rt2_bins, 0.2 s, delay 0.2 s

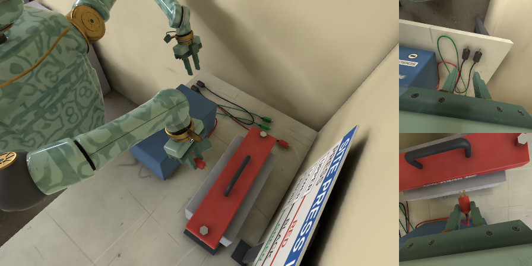R 569 22 172, 33 -4 -94, -14 -99 -1, 22. L 377 428 113, 33 -10 -94, 29 96 1, 35. Base. Camera 672 -232 742, -19 51 -84, 91 40 3

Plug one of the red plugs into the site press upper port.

0 127 127 119 128 128 126 255 128 128 128 128 128 128 173 128 128 128
